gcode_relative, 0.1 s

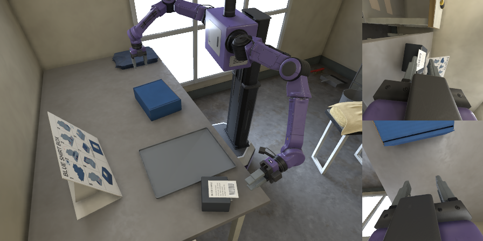R 561 -215 173, 0 0 -100, 97 26 0, 67. L 247 778 107, 93 21 -30, 32 -9 94, 30. Base. Camera 594 1207 894, -15 -73 -66, -97 24 -5

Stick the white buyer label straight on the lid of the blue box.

T2 G91 G1 X10.9 Y-3.8 Z-4.0 A-0.4 B-1.0 C0.4 S29.8
